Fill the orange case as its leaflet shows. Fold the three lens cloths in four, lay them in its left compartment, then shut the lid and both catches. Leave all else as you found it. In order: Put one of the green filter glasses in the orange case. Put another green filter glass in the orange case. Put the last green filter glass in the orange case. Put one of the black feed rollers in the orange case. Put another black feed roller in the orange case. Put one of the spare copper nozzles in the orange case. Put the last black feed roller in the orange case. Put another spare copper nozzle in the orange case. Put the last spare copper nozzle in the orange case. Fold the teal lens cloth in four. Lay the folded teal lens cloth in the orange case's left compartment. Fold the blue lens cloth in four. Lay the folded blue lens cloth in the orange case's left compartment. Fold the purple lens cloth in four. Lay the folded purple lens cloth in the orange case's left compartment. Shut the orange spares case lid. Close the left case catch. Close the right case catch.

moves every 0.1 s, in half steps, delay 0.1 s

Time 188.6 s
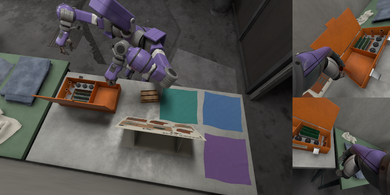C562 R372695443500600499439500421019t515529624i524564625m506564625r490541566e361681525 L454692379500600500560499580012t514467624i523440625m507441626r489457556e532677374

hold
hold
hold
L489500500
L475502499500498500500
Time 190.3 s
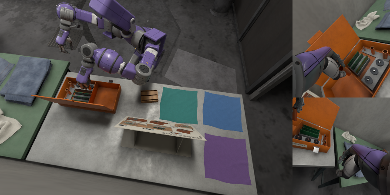C562 R372695444501600500439500421019t515529624i524564625m506564625r490541566e362681527 L413694374502600499551500586011t515467624i523440625m506442626r489457556e493671376

L420504493
L421504491499496501500
L421504491499494501500
L421506491497494503500
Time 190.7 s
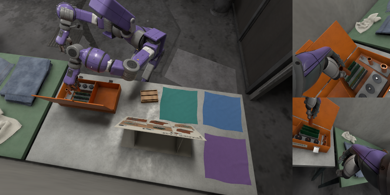C562 R372695444501600500439500421019t515529624i524564625m506564625r490541566e362681527 L396695372503600499548500588011t515467625i523441625m506442626r489457556e478669383

L424512488
L426518484499498501500e433496557
L430524483e435496563
L436528483e435510565
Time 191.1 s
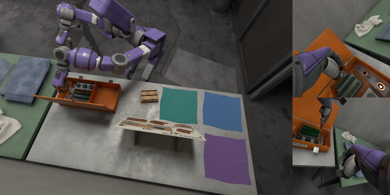C562 R372695444501600500439500421019t515529624i524564625m506564625r490541566e362681527 L379698370503600498545500589011t515467625i523441625m506442626r489457556e462669394

L454538488e456524544
L476546492e482522513
L489542494t501485495i499508497m500506497e497522497
L494530497t500488496i499507498m500505498e502518493
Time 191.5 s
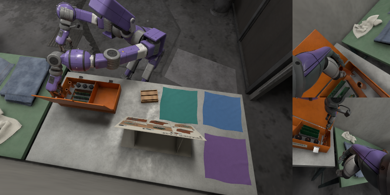C562 R372695444501600500439500421019t515529624i524564625m506564625r490541566e362680527 L370706367503600498545500589011t515467625i523441625m506442626r489457556e453672403

L497518500
hold
hold
hold
